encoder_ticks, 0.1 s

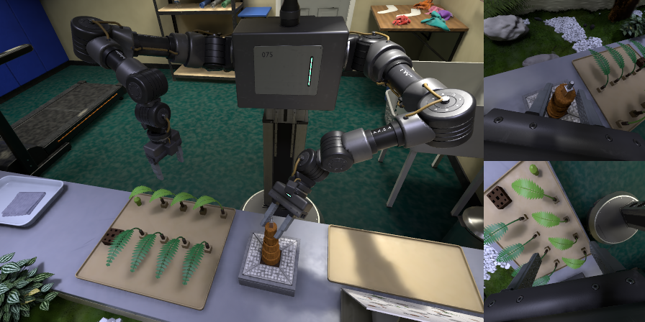R joints 123 52 -130 129 -68 7 -87, 409 -357 263, 0 -1 -100, -93 37 0, 87. L joints 91 19 -115 110 -27 -42 -58, 570 -8 213, 58 -48 -65, -64 -77 0, 44. Torso joints 776. Base. Camera 993 24 845, -73 -17 -66, -17 98 -7
3443,2636,572,3515,1269,2129,1063,87,3080,2260,743,3304,1746,1572,1392,44,776,0,0,2048

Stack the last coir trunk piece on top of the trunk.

3416,2660,547,3407,1261,2121,890,70,3080,2260,743,3304,1746,1572,1392,45,776,0,0,2048
